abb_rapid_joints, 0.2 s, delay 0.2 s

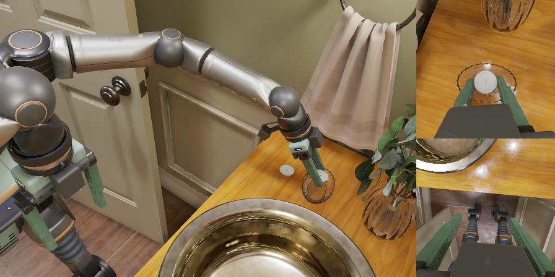R joints 115 0 -86 72 -67 101 -105, 408 50 297, 0 0 -100, 0 -100 0, 80. L joints 80 58 -88 54 -101 53 -160, 604 552 67, 46 17 -87, 35 -94 0, 37. Torso joints 382. Camera 756 -77 779, -44 56 -71, 79 61 0
T_ROB_R: MoveAbsJ [114.8,0.3,-86.1,72.1,-67.4,100.9,-105.1], vmax, fine, tool0;
T_ROB_R: g_MoveTo 80.0;
T_ROB_L: MoveAbsJ [79.7,58.3,-88.0,54.2,-100.5,53.2,-159.9], vmax, fine, tool0;
T_ROB_L: g_MoveTo 37.0;
Set_torso [382.1];

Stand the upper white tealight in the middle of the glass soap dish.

T_ROB_R: MoveAbsJ [114.8,0.3,-86.1,72.1,-67.3,100.9,-105.1], vmax, fine, tool0;
T_ROB_L: MoveAbsJ [79.1,58.2,-88.1,54.1,-100.7,52.4,-159.6], vmax, fine, tool0;
T_ROB_L: g_MoveTo 35.0;
